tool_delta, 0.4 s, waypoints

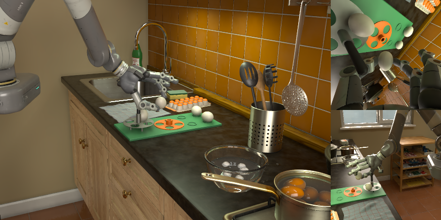R -21 393 1350, 74 66 13, 45 -62 64, 37, tips 0 -32 176, 30 95 176, 0 28 178, -30 95 177. Base. Camera 514, 0 30 95, 100 -1 0

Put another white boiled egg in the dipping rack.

R510477478529472467486t500508498i500500500m500489497r500500500 B500500500
